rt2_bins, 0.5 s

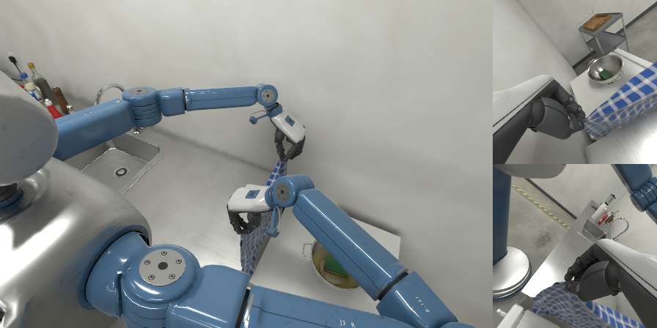R 425 -241 356, 1 0 -100, 0 100 0, 0, tips 26 56 177, 37 74 179, 10 66 177, -14 61 80, -31 60 72. L 809 -243 351, 0 -1 -100, 0 100 -1, 0, tips 22 -51 178, 36 -69 178, 12 -71 179, -14 -61 79, -31 -59 72. Camera -10 -437 1149, 63 29 -72, 45 -89 3

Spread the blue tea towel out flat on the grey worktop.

0 128 184 120 128 128 128 255 128 128 128 128 128 128 128 128 128 128 128 128 128 128 128 128 184 120 128 128 128 255 128 128 128 128 128 128 128 128 128 128 128 128 128 128 128
